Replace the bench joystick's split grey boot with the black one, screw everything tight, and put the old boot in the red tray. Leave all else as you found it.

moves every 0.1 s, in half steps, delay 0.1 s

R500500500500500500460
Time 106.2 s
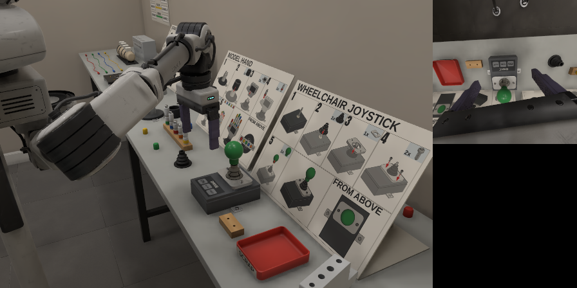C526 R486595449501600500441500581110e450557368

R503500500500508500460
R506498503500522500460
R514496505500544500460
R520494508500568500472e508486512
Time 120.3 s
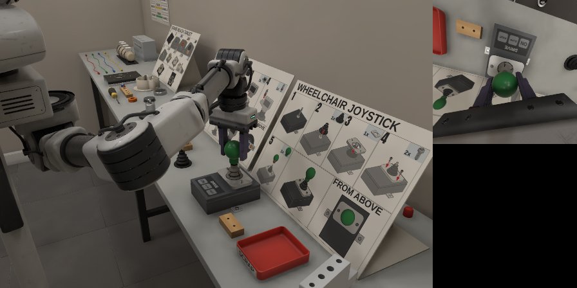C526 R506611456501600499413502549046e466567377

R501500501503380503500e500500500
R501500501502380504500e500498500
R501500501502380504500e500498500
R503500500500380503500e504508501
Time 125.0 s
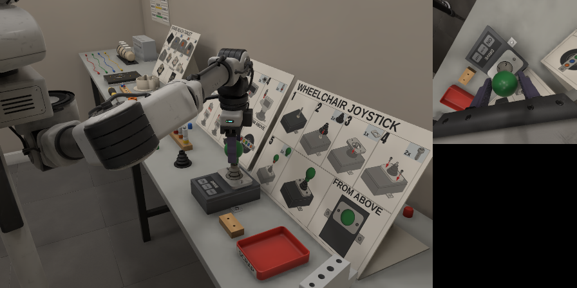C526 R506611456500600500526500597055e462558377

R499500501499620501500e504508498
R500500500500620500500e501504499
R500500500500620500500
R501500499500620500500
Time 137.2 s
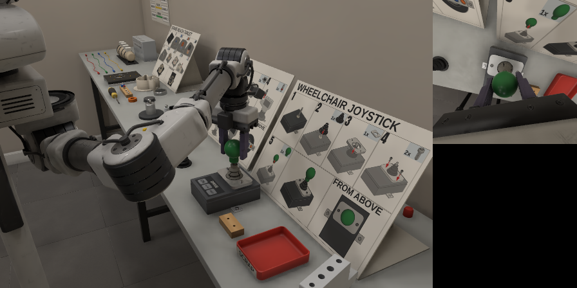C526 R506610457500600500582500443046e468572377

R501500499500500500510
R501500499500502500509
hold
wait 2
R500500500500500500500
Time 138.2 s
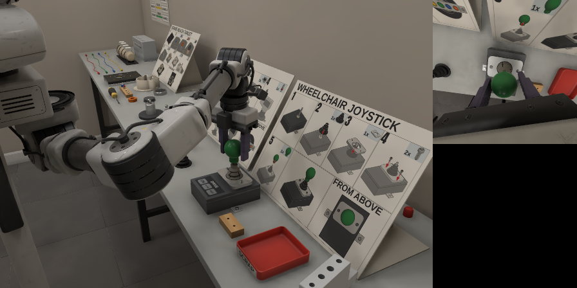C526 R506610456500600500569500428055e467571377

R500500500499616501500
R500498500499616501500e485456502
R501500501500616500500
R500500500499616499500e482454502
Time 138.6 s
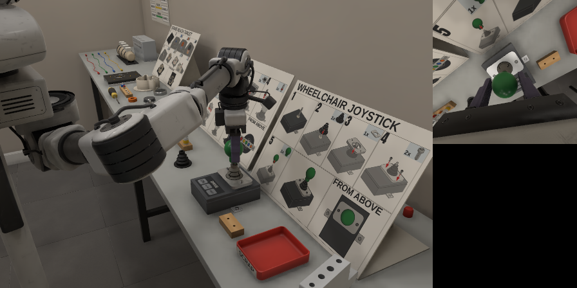C526 R506610456500600500497500400055e465564377

R500500500500616500500e492476503
R500498500500616500500e496488502
R500500500500616500500
R500500500499616501500e501500501
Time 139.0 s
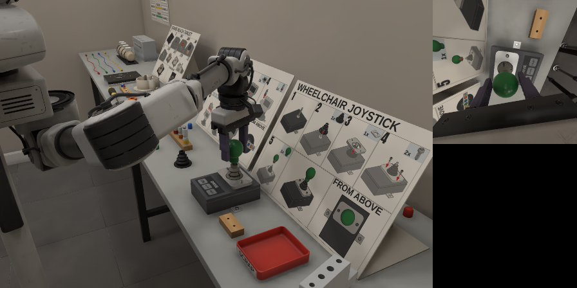C526 R506610456500600500426500433055e462559377

R500500500499610501500
R500500500500572500500
R500500500500530500500
hold
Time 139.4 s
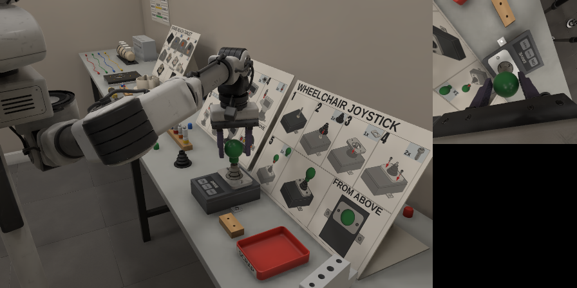C526 R506610456500600500401500488055e462557377

R500500500500500500460
R500500500500500500460
R500500500500500500460
hold
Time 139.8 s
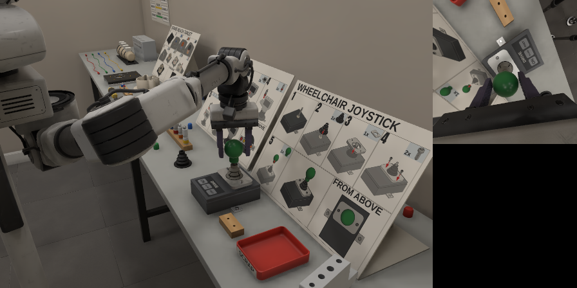C526 R506610456500600500401500489051e462557377

R503500500500500500460
R503500500500500500490
R503500500500492500490
R503500500500454500490e506514497
R503500500501414499500
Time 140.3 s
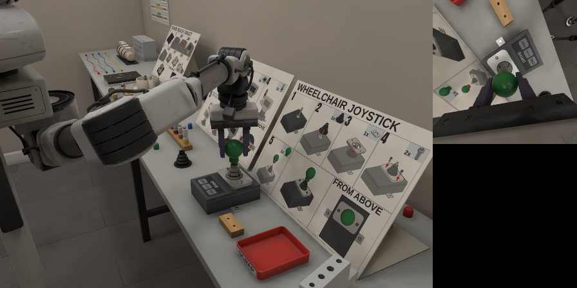C526 R506610456500600500401500488046e462557377

R503498500501390499500e514538497
R503498500501384499500
R503498500501382499500e514538499
R503496500501382499500e514538499
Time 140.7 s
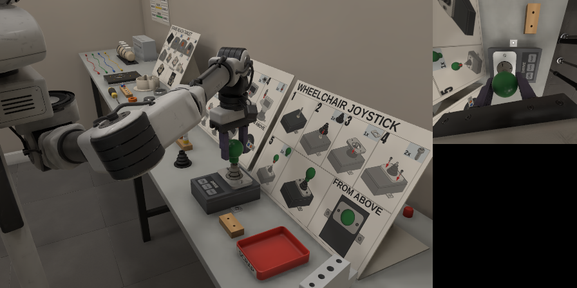C526 R506610456500600500430500429046e465564377

R503496500501382499500e501506499
R503496500503382500500e499500499
R503496500503382500500e500506497
R503494500503382500500e499500499
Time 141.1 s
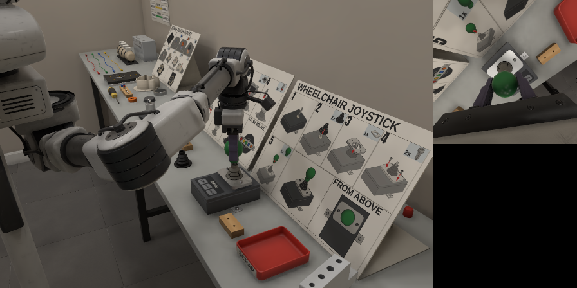C526 R506610456500600499503499400046e466567377

R503494500503382500500e500504497
R500496500503392500500
R500500500501428499500e506520500
R500500500500470500500
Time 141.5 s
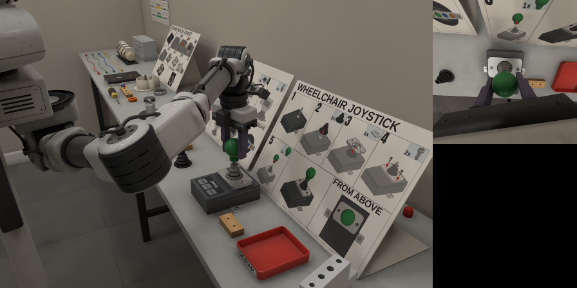C526 R506609456500600500574500432046e467569377

hold
hold
hold
R500486500
R497472506
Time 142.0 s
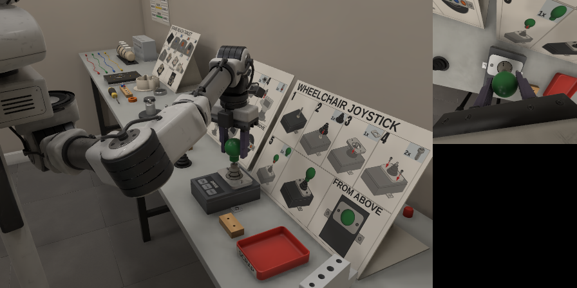C526 R506609456500600500582500443046e467570377

R484476526
R468494552e521484530
R456520579e530488538
R448538593e539494552
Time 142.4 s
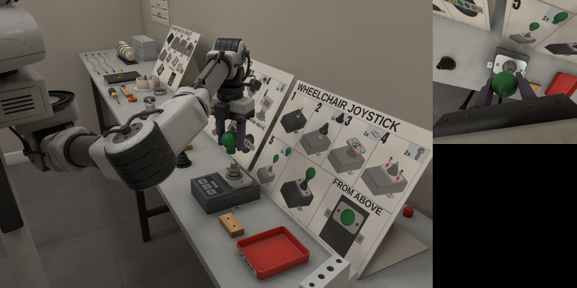C526 R503606461500600500582500442046e469568380

R444552597e545504560
R446556592e544510562
R458562570e535516548
R474566547e526524531
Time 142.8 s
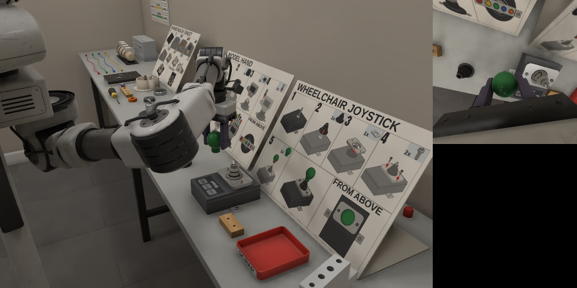C526 R492615480500600500582500442046e477568391

R488556522
R496540507
R500520500
R500506500
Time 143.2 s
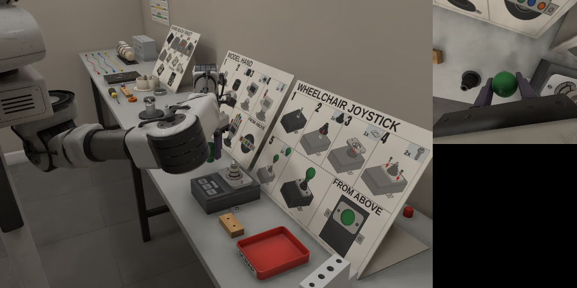C526 R489626486500600500582500443046e481572396

hold
hold
R501516499
R501532499
R500536500
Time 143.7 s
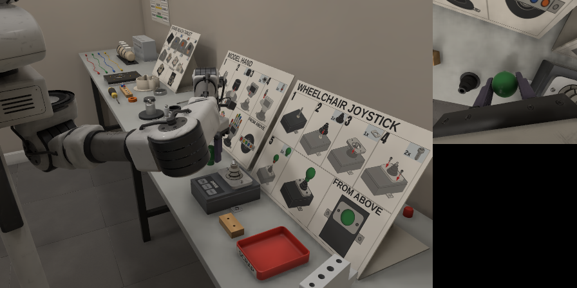C526 R489629486500600500582500443046e481573396

R499526501e501506501
R497518500
R500514500
hold
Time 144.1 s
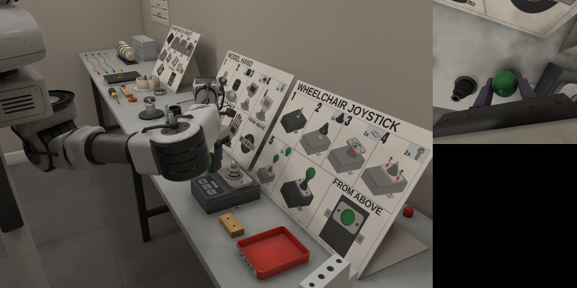C526 R488634486500600500582500443046e482575396

hold
R501504499500500500516
hold
hold
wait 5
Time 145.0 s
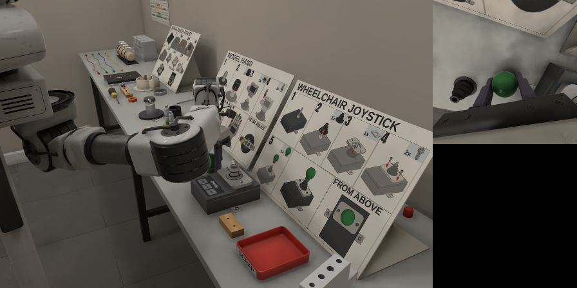C526 R489635486500600500582500443052e482576396

hold
hold
R500496500
R500486500e500486503
R500472500e501470501
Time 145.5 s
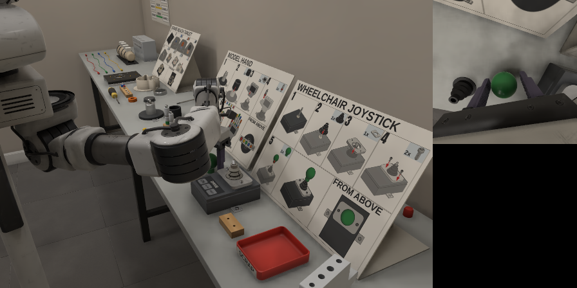C526 R489635486500600500582500443062e482576395

R500458500e501456501
R500450500e501450501
R500440500e499446501
R500444500e499450501
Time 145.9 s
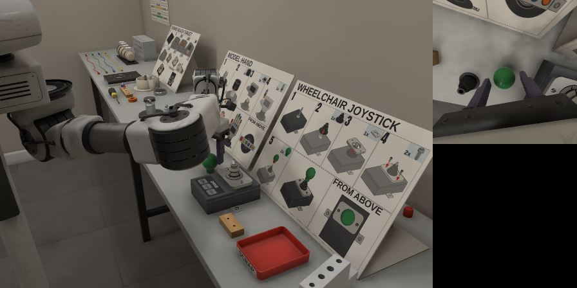C526 R489627486500600500582500443062e482569396

R500454500e500456500
R500458500e501456501
R500454500e501454501
R500450500e501452501
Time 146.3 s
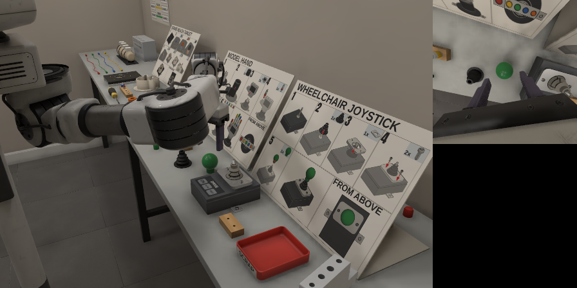C526 R489617486500600500582500443062e482559396

R500450500e500450500
R500450500e500450500
R500452500e500450500
R500460500e501454501
